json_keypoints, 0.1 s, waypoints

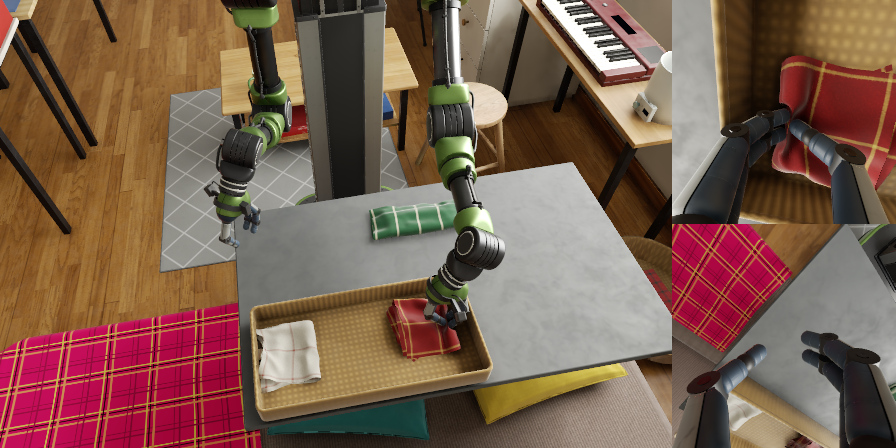R 462 -331 124, 0 0 -100, -77 64 0, 38, tips 0 -28 145, 12 27 147, -12 27 147. L 726 116 35, 10 12 -99, 2 -99 -12, 0, tips 0 15 145, 12 -2 147, -12 -3 146. Base. Camera 1277 -170 1115, -63 5 -78, 15 99 -5
{"right": {"points": [462.2, -331.2, 244.2, 484.5, -349.5, 124.1, 439.7, -312.3, 124.2], "thumb": [0.0, -28.2, 145.3], "index": [11.5, 26.9, 146.6], "middle": [-11.5, 27.2, 146.9]}, "left": {"points": [713.9, 101.3, 153.0, 726.4, 105.8, 33.3, 725.9, 126.0, 35.8], "thumb": [0.0, 14.8, 145.1], "index": [11.5, -1.9, 146.5], "middle": [-11.5, -3.1, 146.2]}, "base": [0.0, 0.0, 0.000]}

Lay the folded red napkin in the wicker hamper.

{"right": {"points": [462.5, -330.4, 243.5, 484.4, -349.4, 123.5, 439.8, -312.3, 123.5], "thumb": [0.0, -28.3, 145.2], "index": [11.5, 27.0, 146.5], "middle": [-11.5, 27.3, 146.9]}, "left": {"points": [713.8, 98.9, 150.1, 726.3, 98.2, 29.6, 725.6, 131.0, 33.9], "thumb": [0.0, 19.3, 145.1], "index": [11.5, -16.1, 146.5], "middle": [-11.5, -16.2, 146.2]}, "base": [0.0, 0.3, 0.000]}
